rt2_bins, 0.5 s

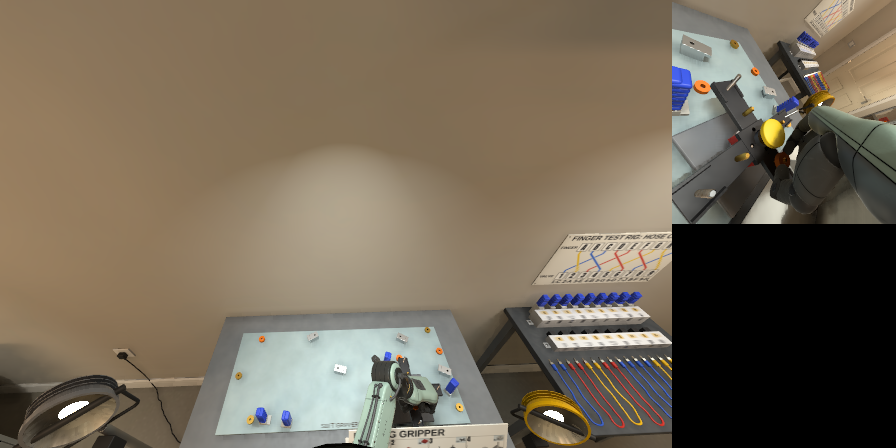R 419 -242 96, -25 -7 -97, 34 -94 -2, 9, tips 22 36 129, 24 74 131, 8 53 81, -13 50 72. Base. Camera 117 6 1068, 80 5 -60, 7 -100 0

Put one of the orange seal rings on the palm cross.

0 128 128 118 128 128 128 255 128 128 128 128 128 128 128 128 128 128 128 128 128 128 128
